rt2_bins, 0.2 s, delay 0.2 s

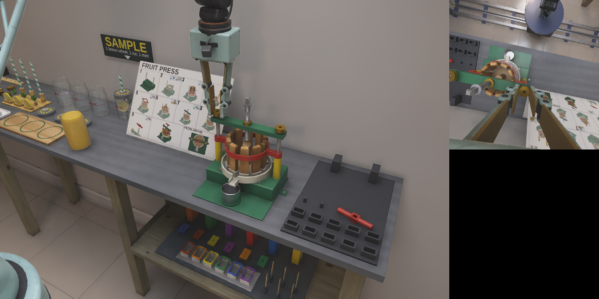R 770 -94 244, 0 0 -100, -8 100 0, 28. Camera -55 -586 737, 72 41 -56, 48 -88 -2

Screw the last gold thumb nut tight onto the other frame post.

0 128 128 128 128 128 128 193
